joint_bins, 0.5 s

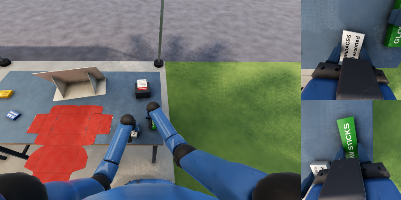R joints -24 23 60 -6 -72 26, 566 -18 802, 21 -1 -98, 0 -100 1, 41. L joints -15 2 88 -1 -78 4, 482 113 803, 20 -4 -98, -18 -98 0, 57. Torso joints 756. Base. Head 0 54. Camera 104 0 1672, 59 0 -81, 0 -100 0

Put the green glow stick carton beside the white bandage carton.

128 129 125 128 129 128 220 128 129 127 128 128 128 251 128 128 128 128 128 128
